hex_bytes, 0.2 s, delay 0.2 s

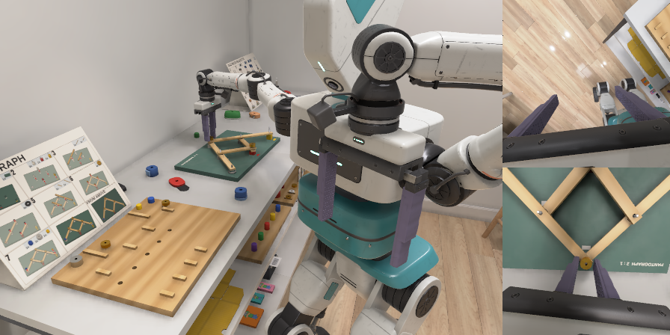R -189 596 1573, 1 100 0, -51 0 -86, 33. L 155 335 477, 0 100 0, -57 0 82, 128. Base. Camera 1442, -1 43 90, 100 2 0

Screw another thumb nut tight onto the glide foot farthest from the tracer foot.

8018008008097E92D2BEF800800800800800800000800800800
